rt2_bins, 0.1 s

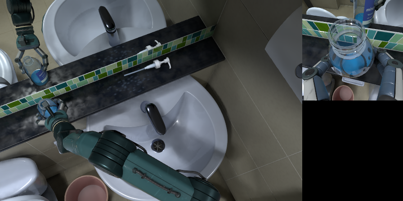R 676 -262 955, 70 -43 -57, -52 -86 1, 59, tips 0 -38 122, 10 34 123, -10 36 123. Camera 263 -39 1947, 8 -36 -93, -94 -34 5

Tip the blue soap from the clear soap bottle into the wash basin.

0 113 130 130 126 130 119 149 128 128 128 128 128 128 128 128 128
